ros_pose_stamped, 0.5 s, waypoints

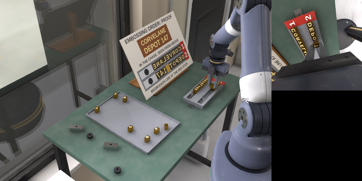R 224 -409 58, 0 0 -100, -93 37 0, 19. Base. Camera 212 780 874, 25 -76 -60, -95 -30 -2
pose: {position: {x: 0.2240, y: -0.4088, z: 0.0580}, orientation: {x: -0.562, y: 0.827, z: 0.000, w: 0.001}}
gripper: {position: 0.0193}
base: {forward: 0.0000, left: 0.0000, turn_left: 0.000}

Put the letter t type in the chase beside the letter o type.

pose: {position: {x: 0.2247, y: -0.4084, z: 0.0508}, orientation: {x: -0.566, y: 0.825, z: -0.004, w: 0.000}}
gripper: {position: 0.0145}
base: {forward: -0.0001, left: 0.0000, turn_left: 0.000}
